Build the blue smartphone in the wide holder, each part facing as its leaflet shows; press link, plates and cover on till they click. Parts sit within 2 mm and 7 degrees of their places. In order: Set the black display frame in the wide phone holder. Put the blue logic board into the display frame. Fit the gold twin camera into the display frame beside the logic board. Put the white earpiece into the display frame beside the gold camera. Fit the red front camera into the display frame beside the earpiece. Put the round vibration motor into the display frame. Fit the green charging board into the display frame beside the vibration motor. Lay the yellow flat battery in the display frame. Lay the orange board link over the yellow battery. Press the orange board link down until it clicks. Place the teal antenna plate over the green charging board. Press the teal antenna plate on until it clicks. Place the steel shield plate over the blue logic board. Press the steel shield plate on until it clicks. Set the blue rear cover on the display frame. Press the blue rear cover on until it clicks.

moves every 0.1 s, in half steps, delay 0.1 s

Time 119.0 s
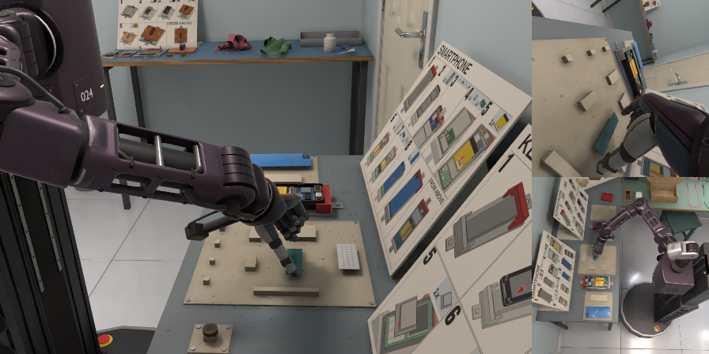C524 R507599407547588496507501600053t512495604i512584605m505537562r492533556l482533550e433531362

R500522504
R500514504
R499506503
hold
hold
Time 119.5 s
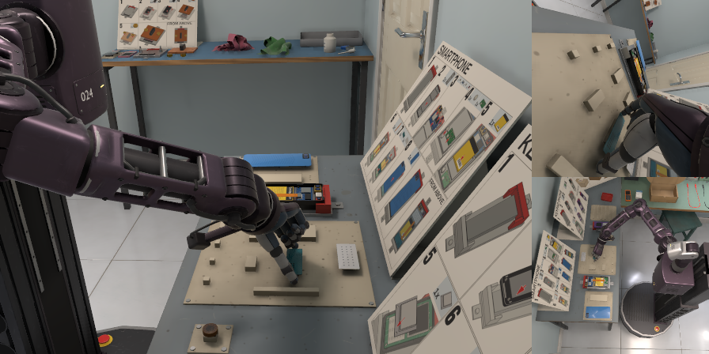C524 R507603407547588496507501600053t512495604i512584605m505537562r492533556l482533550e434533362

hold
Rt500505500i500495500
hold
Rt500505500i500496500
Rt500505500i500496500
Rt500505500i500495500
Rt500504500i500497500r500501499
Rt500506501i500495501m500500498r500500498l500500498
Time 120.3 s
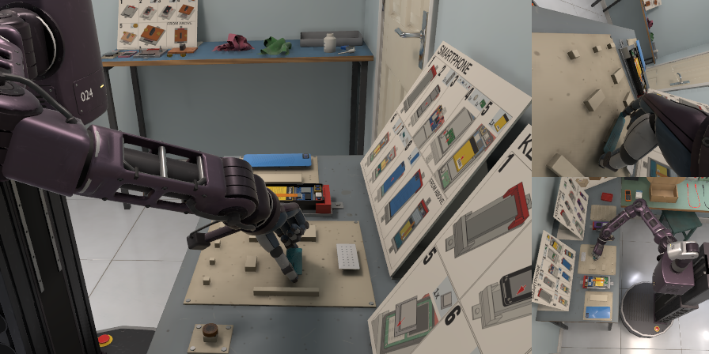C524 R507603407547588496507501600044t513501604i512578605m505537562r492533556l482533550e434533362

Rm500500497r500500497
Rt500507501i500492501l501500498
Rt500507500i501492500m500500497r500500498l501500498
hold
Ri501494500m500500497r500500498l500500498
